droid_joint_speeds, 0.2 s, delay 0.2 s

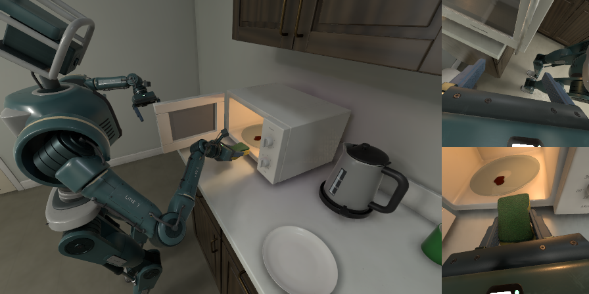R joints 35 30 -46 107 5 -58 -135, 595 -115 992, 88 19 -43, 22 -98 0, 52. L joints 118 103 -115 132 -60 65 -51, 316 263 1067, 18 -68 -71, -97 -26 0, 110. Torso joints 444. Camera 205 -732 1494, 38 74 -55, 89 -45 0

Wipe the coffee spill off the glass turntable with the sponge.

[0.16, -0.23, -0.08, -0.24, -0.03, -0.01, -0.01, 0.55, 0.00, 0.00, 0.00, 0.00, 0.00, 0.00, 0.00, 0.00, 0.000]
